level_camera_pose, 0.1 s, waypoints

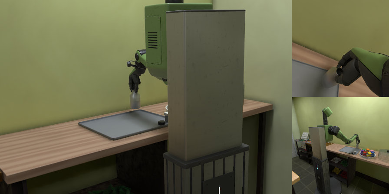R -72 352 1865, 0 100 0, -39 0 92, 21, tips 15 29 124, 24 65 125, 6 65 125, -10 40 61. Base. Camera 496, -1 21 98, 100 3 0
R482588716500600500461500592021t500500500i500500500m500500500r500500500 B500500500

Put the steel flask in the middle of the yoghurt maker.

R486583716500600500459500591006t502517495i499491497m500493497r500500499
